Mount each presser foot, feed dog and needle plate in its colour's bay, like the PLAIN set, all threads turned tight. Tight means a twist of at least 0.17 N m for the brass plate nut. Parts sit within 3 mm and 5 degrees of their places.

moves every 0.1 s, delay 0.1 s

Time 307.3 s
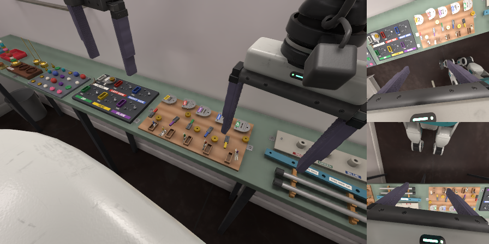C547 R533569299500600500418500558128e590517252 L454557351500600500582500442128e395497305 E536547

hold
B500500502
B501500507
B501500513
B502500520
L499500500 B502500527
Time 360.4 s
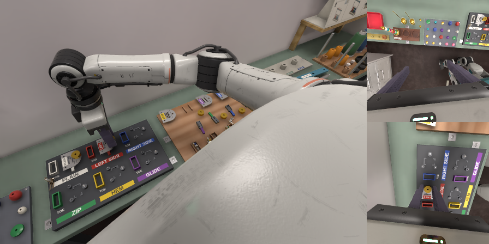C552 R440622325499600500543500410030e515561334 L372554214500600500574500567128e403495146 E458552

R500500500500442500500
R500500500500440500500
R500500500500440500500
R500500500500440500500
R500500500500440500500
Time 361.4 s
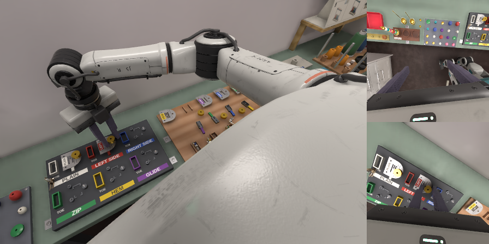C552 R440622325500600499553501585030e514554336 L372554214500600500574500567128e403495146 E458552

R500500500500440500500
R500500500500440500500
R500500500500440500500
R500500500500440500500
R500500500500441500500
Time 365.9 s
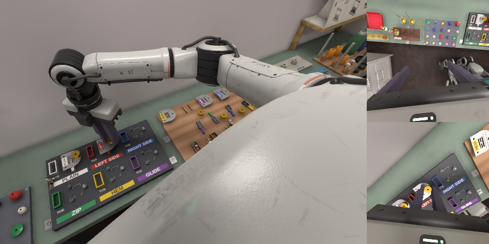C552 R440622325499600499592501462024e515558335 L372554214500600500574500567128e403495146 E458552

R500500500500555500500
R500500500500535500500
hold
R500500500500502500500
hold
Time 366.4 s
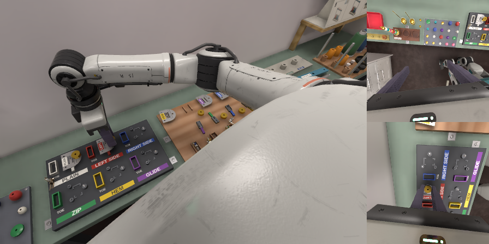C552 R440622325499600500541501409024e515561334 L372554214500600500574500567128e403495146 E458552

R500500500500500500510
R500500500500500500506
hold
hold
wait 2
R500500500500496500500
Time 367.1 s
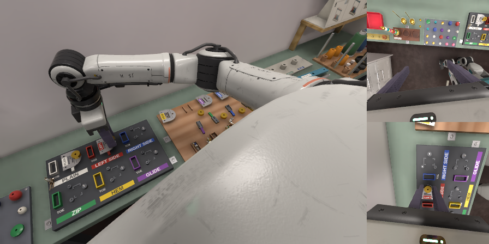C552 R440622325499600500540501409030e515561334 L372554214500600500574500567128e403495146 E458552

R500500500500475500500
R500500500500453500500
R500500500500442500500
R500500500500440500500
R500500500500440500500
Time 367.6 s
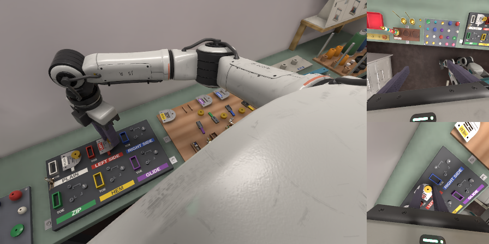C552 R440622325499600499590501456030e515559335 L372554214500600500574500567128e403495146 E458552

R500500500500440500500
R500499500500440500500
R500499500500440500500
R500500500500441500500
R500501500500441500500
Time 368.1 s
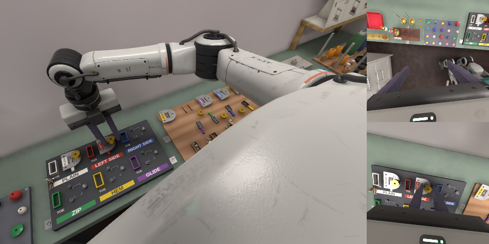C552 R440622325500600499578500562030e514554336 L372554214500600500574500567128e403495146 E458552

R500500500500440500500
R500499500500440500500
R501500500499440500500
R500500500499440500500
R500500501500440500500
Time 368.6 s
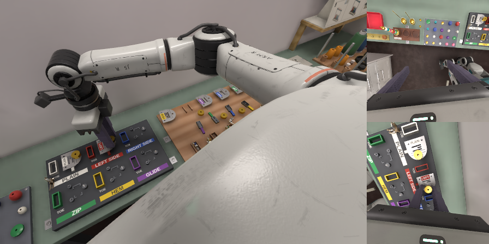C552 R440622325501600500478501598030e514551336 L372554214500600500574500567128e403495146 E458552

R500500500500440500500
R500500500500440500500
R500500500500441500500
R500500500500441500500
R500500500500440500500
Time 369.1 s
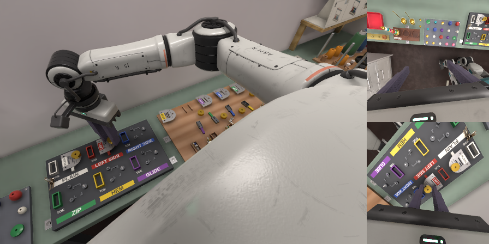C552 R440622325500600501403500523030e514549337 L372554214500600500574500567128e403495146 E458552

R500500501500440500500
R500500500500440500500
R500500500500440500500
R500500500500440500500
R499500500500440500500
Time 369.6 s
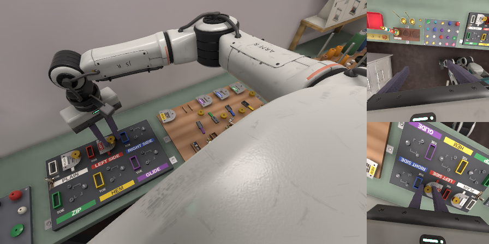C552 R440622325499600501437500422030e514546338 L372554214500600500574500567128e403495146 E458552

R499500500500445500495
R500500500501465500500
hold
hold
R500500500500500500495
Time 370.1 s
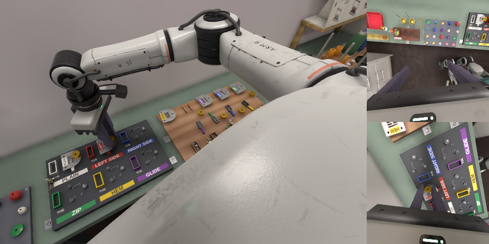C552 R440622325498600501497501400025e515545338 L372554214500600500574500567128e403495146 E458552

hold
R500500500500504500500
R500500500500525500500
R500500500499548500500
R500500500499558500500
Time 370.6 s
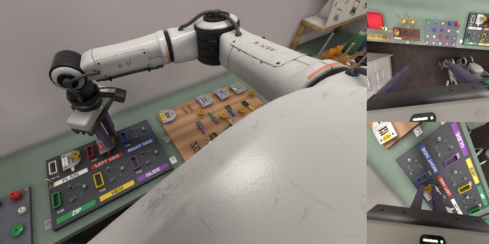C552 R440622325499600501472501404024e514546338 L372554214500600500574500567128e403495146 E458552

R500500500499559500500
R500500500499560500500
R500500500500560500500
R500500500500560500500
R500500500500560500500
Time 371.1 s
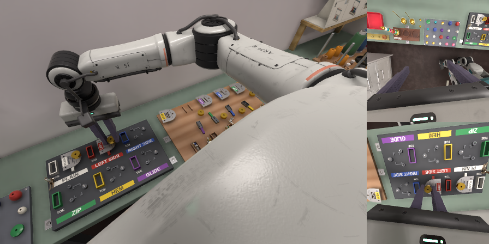C552 R440622325501600501401501483024e514547337 L372554214500600500574500567128e403495146 E458552

R500500500500560500500
R500500500500560501500
R500500499500560501500
R500500499500560500500
R500500499500560500500
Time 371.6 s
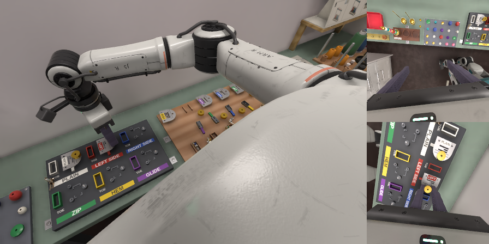C552 R440622325501600500442501582024e513550337 L372554214500600500574500567128e403495146 E458552

R500500499500560500500
R500500499500560500500
R500500499500560500500
R500500499500560500500
R500500500500560500500
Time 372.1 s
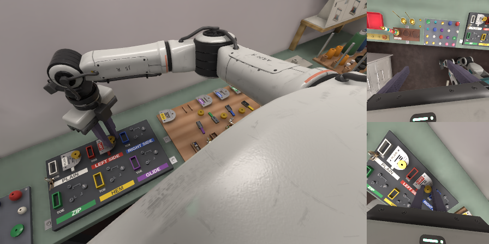C552 R440622325501600499549501587024e514553336 L372554214500600500574500567128e403495146 E458552

R499500500500560500500
R499500500500560500500
R499500500500560500500
R499500500500560500500
R500500500500560500500
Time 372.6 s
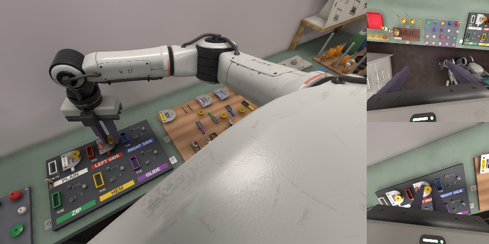C552 R440622325499600499600501494024e515556336 L372554214500600500574500567128e403495146 E458552

R500500500500559500500
R500500500500560500500e499511495
R500500500500556500500
R500500500500535500500
hold
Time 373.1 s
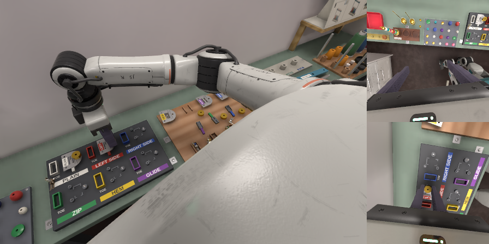C552 R440623325498600500544501410024e516562334 L372555214500600500574500567128e403495146 E458552

R500500500500502500500
hold
hold
R500500500500500500510
R500500500500500500506
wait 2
R500500500500496500500
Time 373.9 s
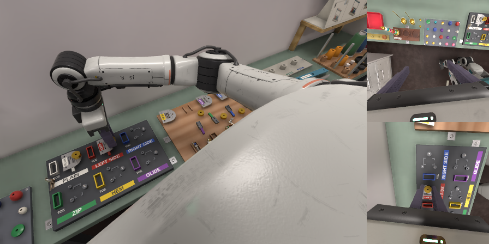C552 R440623325498600500540501408034e515562334 L372555214500600500574500567128e403495146 E458552

R500500500500475500500
R500500500500453500500
R500499500500442500500
R500499500500440500500
R500500500500440500500
